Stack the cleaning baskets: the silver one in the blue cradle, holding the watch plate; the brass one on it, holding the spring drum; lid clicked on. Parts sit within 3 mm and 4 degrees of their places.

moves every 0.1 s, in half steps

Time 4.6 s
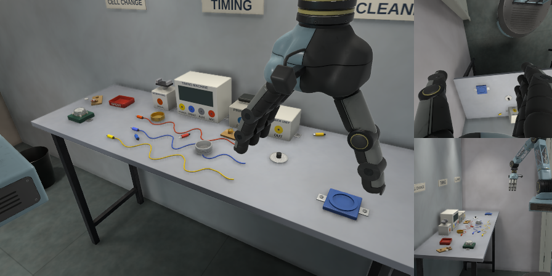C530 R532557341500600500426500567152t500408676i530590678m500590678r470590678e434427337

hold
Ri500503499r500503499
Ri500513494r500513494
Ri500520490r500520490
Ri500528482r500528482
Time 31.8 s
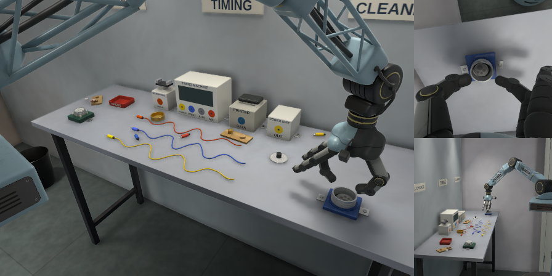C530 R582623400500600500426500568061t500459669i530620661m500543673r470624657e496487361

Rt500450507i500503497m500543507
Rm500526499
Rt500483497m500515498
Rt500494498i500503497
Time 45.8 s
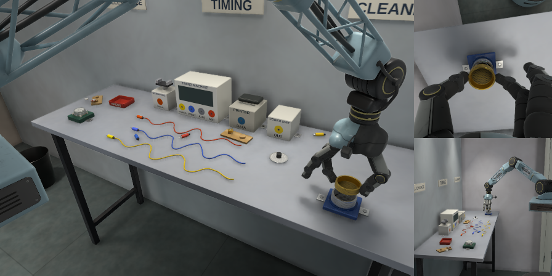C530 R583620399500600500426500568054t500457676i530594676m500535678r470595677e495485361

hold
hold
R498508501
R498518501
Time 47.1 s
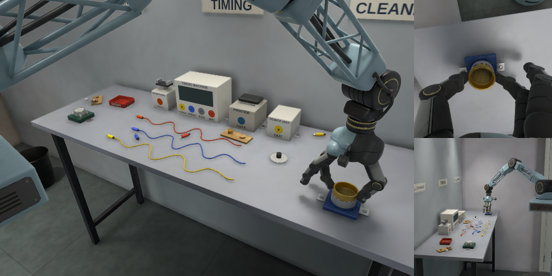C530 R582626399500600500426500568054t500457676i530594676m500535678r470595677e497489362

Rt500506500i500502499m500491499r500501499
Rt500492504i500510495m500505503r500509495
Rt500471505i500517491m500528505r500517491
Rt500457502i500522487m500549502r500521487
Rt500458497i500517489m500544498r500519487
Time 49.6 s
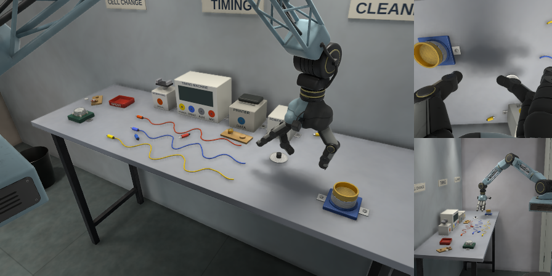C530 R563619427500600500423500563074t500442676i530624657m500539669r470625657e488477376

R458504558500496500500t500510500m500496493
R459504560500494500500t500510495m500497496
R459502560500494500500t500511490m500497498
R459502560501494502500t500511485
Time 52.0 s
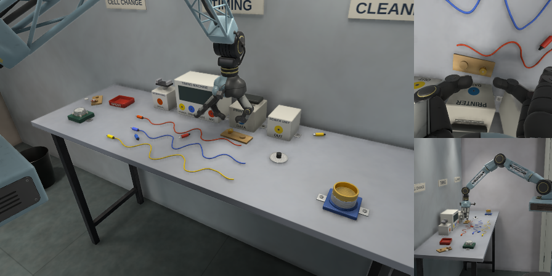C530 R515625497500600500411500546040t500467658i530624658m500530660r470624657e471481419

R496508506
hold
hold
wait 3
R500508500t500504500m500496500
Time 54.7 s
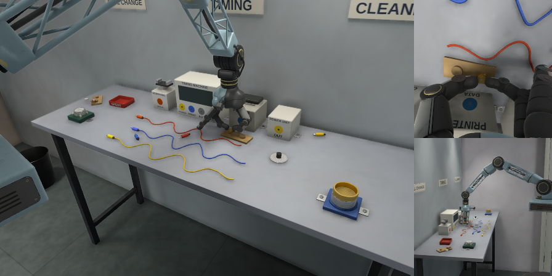C530 R515635497500600500411500546012t500478658i530613667m500514660r470613666e473487422

R501466497i500498502r500492505
R504450494i500496502r500493504
R513434481500502500500i500497502r500493504
R525430462498504501500i500499500
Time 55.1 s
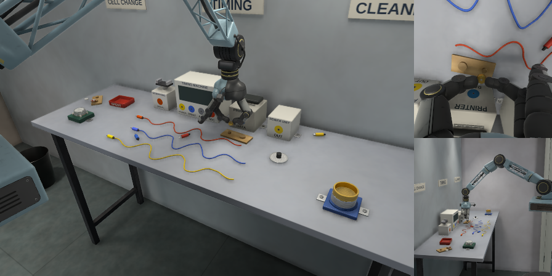C530 R516625495500600500411500546012t500478658i530606671m500514660r470604672e471481419

R543448439498504501500
R556472420500504500500
R563492410500506500500
R564496409500508500500
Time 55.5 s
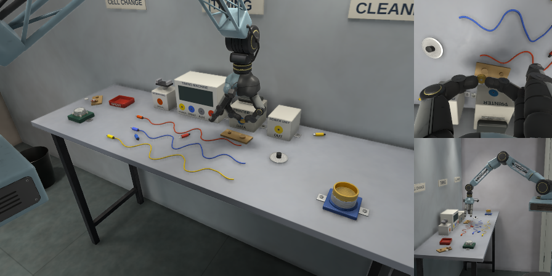C530 R527618480500600500413500550012t500478658i530604673m500514660r470601673e474475408

R560500409498506501500
R562502408498506501500
R563500410500508500500
R563500410500508500500
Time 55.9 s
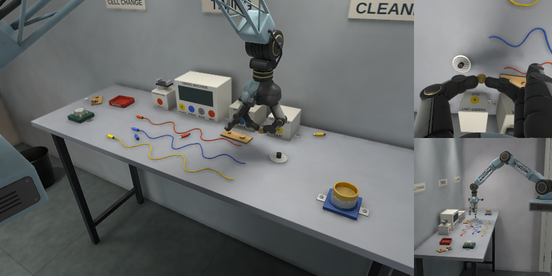C530 R539618462500600500416500554012t500478658i530604673m500514660r470601673e480474396

R563500410500508500500
R563500410500508500500
R563500410500508500500
R562500408499508498500
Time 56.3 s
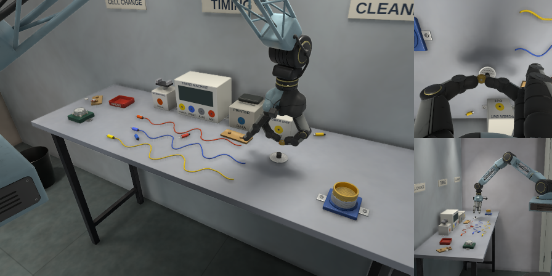C530 R553618443500600500419500559012t500478658i530604673m500514660r470601673e485475385

R562500408499508498500
R563498410500508500500
R563500410500508500500
R563500410500508500500
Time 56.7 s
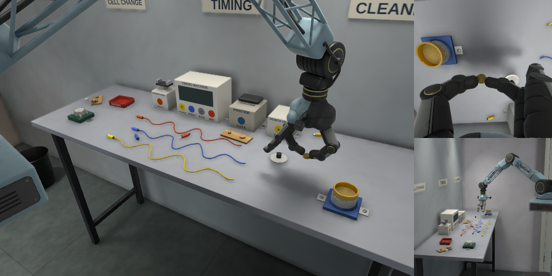C530 R566618424500600500422500563012t500478658i530604673m500514660r470601673e489477374

R561500411499506498500
R559502412499506498500
R552504422
R546508436500504500500
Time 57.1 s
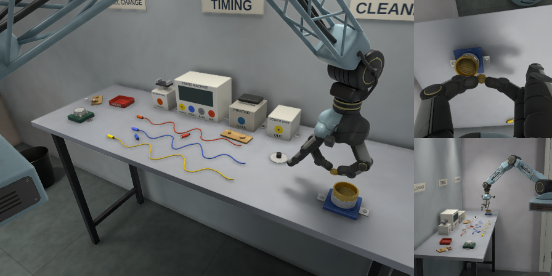C530 R577618408500600500425500566012t500478658i530604673m500514660r470601673e493482365

R530514456
R517516475
R507510490497502499500
hold
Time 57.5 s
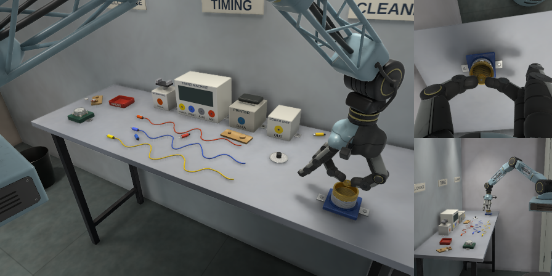C530 R582621399500600500426500567012t500478658i530604673m500514660r470601674e495486362

hold
hold
hold
hold
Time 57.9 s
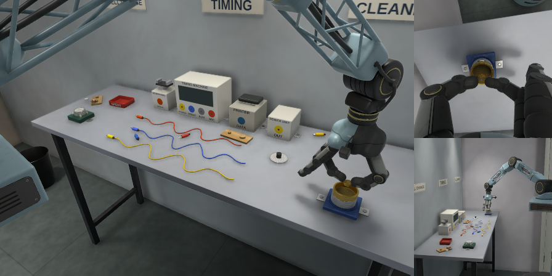C530 R582621399500600499426500568012t500478658i530604673m500514660r470601673e495485362

R500506500
R500514500
R500520500
R500518500
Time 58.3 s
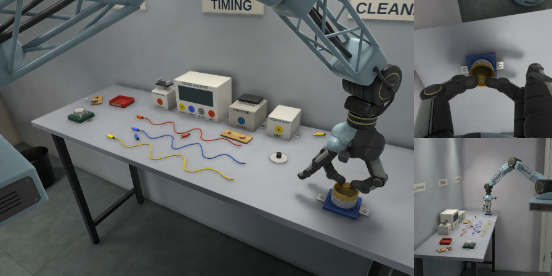C530 R582624399500600499426500568012t500478658i530604673m500514660r470601673e496487362

R500514500
R500512500
hold
hold
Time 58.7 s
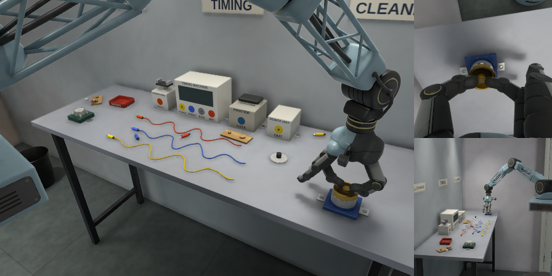C530 R583626399500600499426501568012t500478658i530604673m500514660r470601673e497489363

hold
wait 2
Rt500502500i500504498m500497499
Rt500501500i500501500m500499500
Rt500499500m500501500
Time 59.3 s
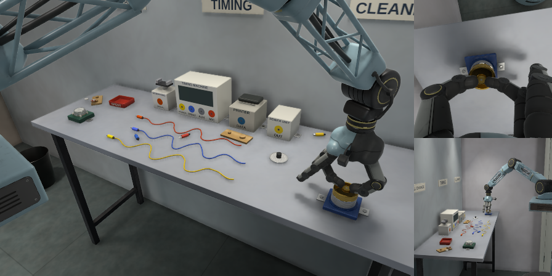C530 R583626399500600499426501568012t500478658i530606672m500514660r470601673e496488363

hold
Rt500498500m500502500
Rt500497500i500509494m500506500r500510494
Rt500499500i500508495m500505500r500516490
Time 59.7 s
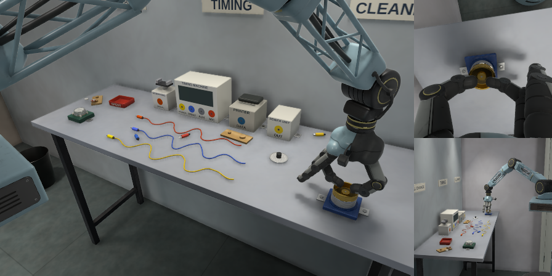C530 R583626399500600499426501568017t500476658i530607671m500517660r470605671e496488363

Rt500501500i500514490r500516489
Ri500508494r500514490
Ri500507495r500510492
Ri500506495
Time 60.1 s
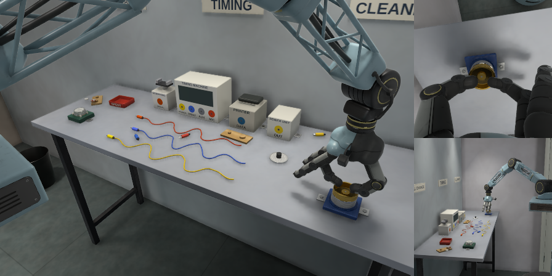C530 R583626399500600499426501568018t500478658i530618663m500519660r470622659e496488363

Ri500506494r500504497
Ri500505496
Ri500505496
Ri500503497
Ri500504496
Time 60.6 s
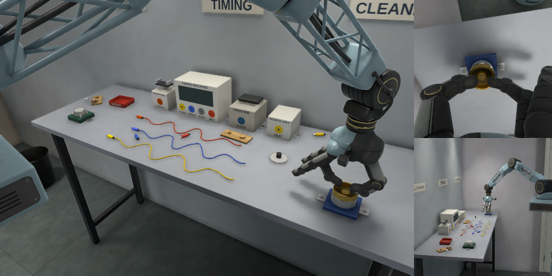C530 R583626399500600499426501568018t500478658i530622660m500519660r470625657e496488363

Ri500503497
hold
hold
R498488501t500497500m500504500
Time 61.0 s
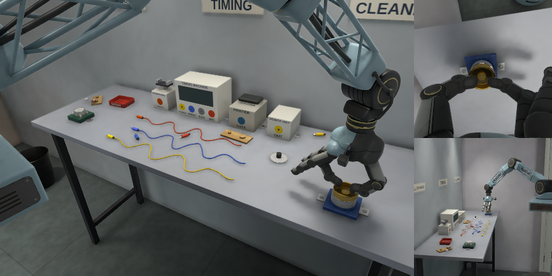C530 R582626399500600499426501568018t500478658i530624657m500519660r470625657e496488363

R497476503t500494500m500507500
R487470524503498501500t500490500m500510500
R473476547503494501500t500490501m500510500
R460488573501492502500t500493500
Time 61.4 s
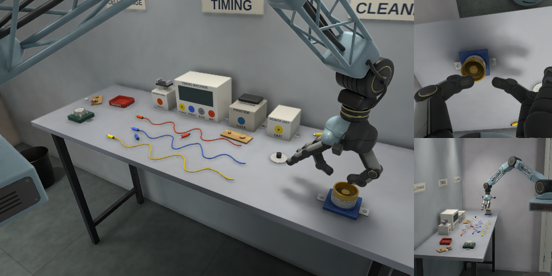C530 R580621404500600501425499566035t500470658i530624657m500528660r470625657e494484364

R451500590501490502500
R445510597501488502500t500498499
R447510596501486502500
R447510596502486504500
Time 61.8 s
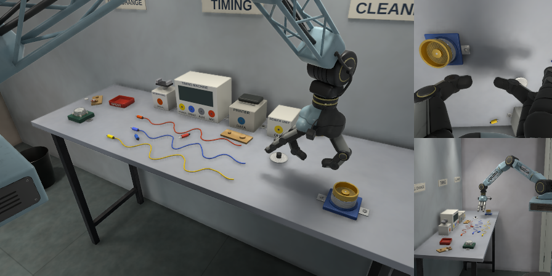C530 R568622426498600501419498559042t500466658i530624657m500532660r470625657e492483373

R447510596502486504500
R447512596501486502500
R448510594503488501500
R453514585503488501500
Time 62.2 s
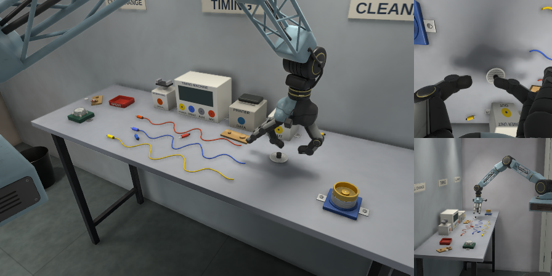C530 R557625446497600502414496551043t500466658i530624657m500532660r470625657e490484384

R461516568502490504500
R473518547501492502500
R486518526501494502500
R494510511
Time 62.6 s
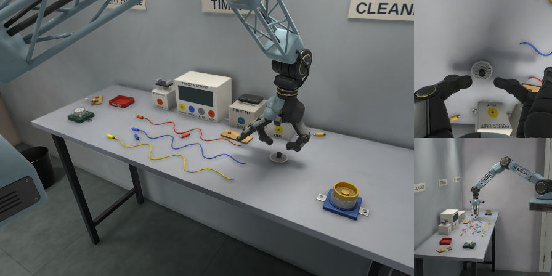C530 R552628454495600502411495546043t500466658i530624657m500532660r470625657e490487390

hold
hold
R499500498
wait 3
R500508500t500505500m500496499
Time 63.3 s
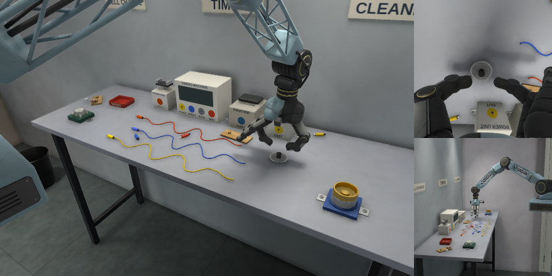C530 R552629454495600502411495546043t500466658i530624657m500532660r470625657e490487390

R500516500t500506501m500495500
R501530502t500506500m500495500
R501536502t500504500m500495500
R498534501t500503500m500495500
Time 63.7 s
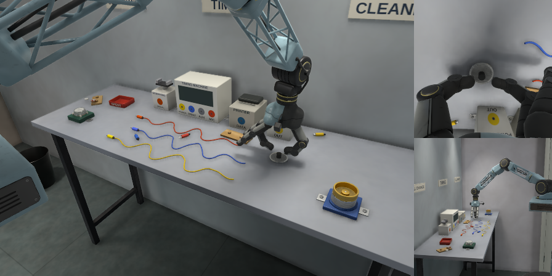C530 R552633455495600502411495546033t500471658i530624657m500527660r470625657e492491391

R498524501m500495500
R498516501t500503500m500495500
R500510500t500503500m500495500
Rt500504500m500495500
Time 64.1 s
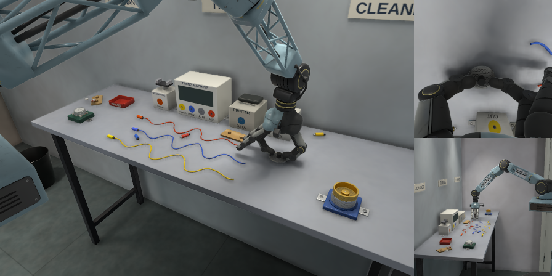C530 R552638455495600502411495546024t500474658i530624657m500521660r470625657e492493392

Rt500504500m500495500
Rt500504500m500495500
Rt500504499m500495500
Rt500504499m500495500
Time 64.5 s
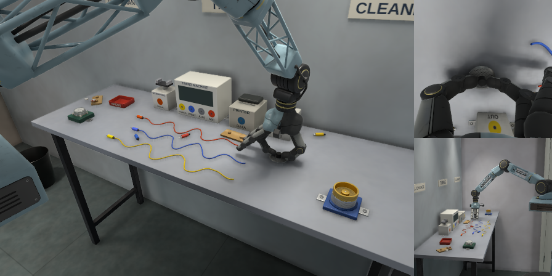C530 R552638455495600502411495546014t500478658i530624657m500516660r470625657e492493392

Rt500500499m500499499
Rt500501498i500497503m500496497r500498502
Rt500503498i500493506m500494496r500494505
Rt500504497m500493496r500492507
Rt500505498i500492506m500493497r500492506
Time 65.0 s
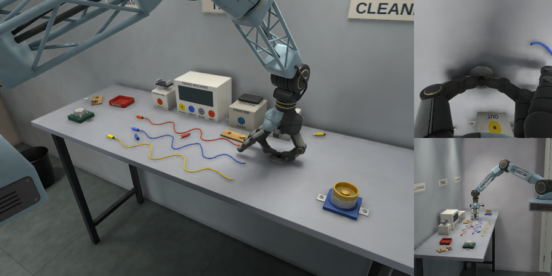C530 R552638455495600502411495546012t500478658i530619662m500514659r470620661e492493392

Ri500492506r500492506
R500492500i500492506r500492506
R500480500i500492505m500493497r500492505
R499460498502502499500i500492505r500492505
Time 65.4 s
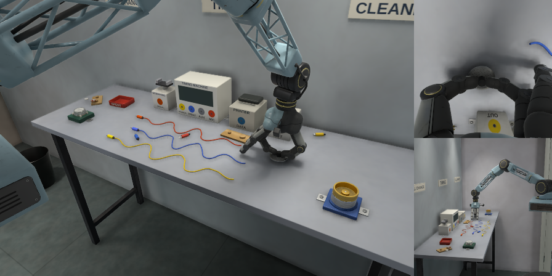C530 R552636455495600502411495546012t500479657i530610668m500514659r470611668e492492392

R502442495500504500500i500492505r500493504
R508422483500506500500i500492505r500492504
R517412470500508500500i500492504r500493504
R533428441500510500500r500493503
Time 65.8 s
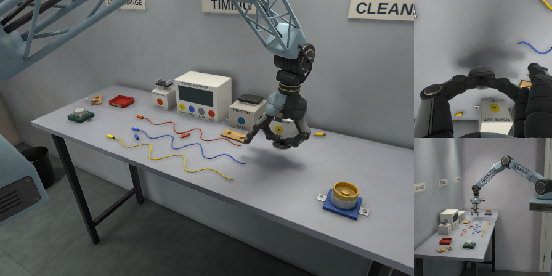C530 R553624453496600503413495549012t500479657i530602673m500514659r470602673e488482387

R546456418498512501500r500494503
R555484403499512503500i500496502
R558496399501512502500
R557500398500512500500
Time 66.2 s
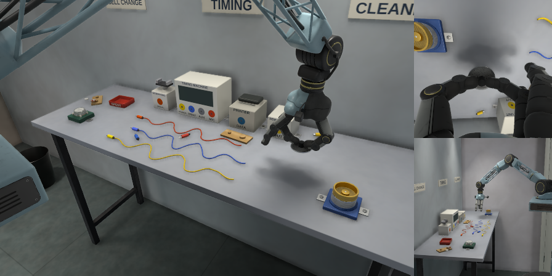C530 R564616433495600503418495557012t500479657i530596676m500514659r470596676e490480376

R555500398500512500500
R555500398500512500500
R556500400499510498500
R551504409499510498500
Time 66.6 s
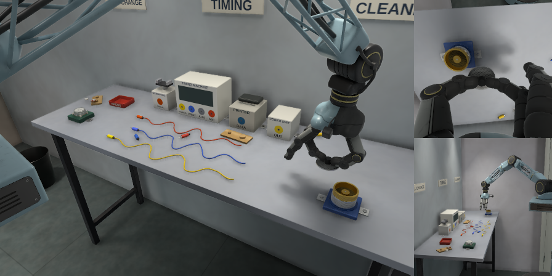C530 R576616412496600503423495563012t500479657i530595677m500514659r470595676e493482364

R541508425500510500500
R529514447
R517516470499504498500
R506510489
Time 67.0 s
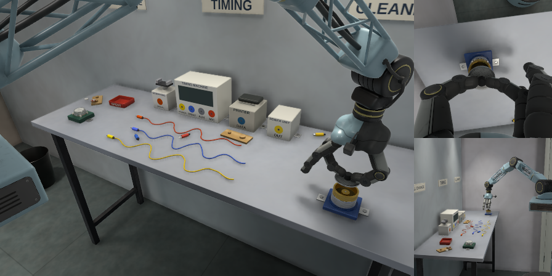C530 R582619400496600504426494567012t500479657i530595677m500514659r470595676e496486359

R501502497
hold
hold
hold
hold
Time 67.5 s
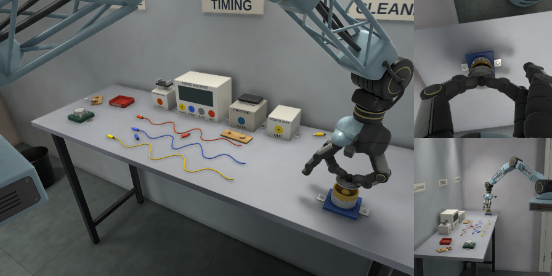C530 R583619399497600503426495567012t500479657i530595677m500514659r470595676e496486359

R498506501
R498514501
R500522500
R499524498
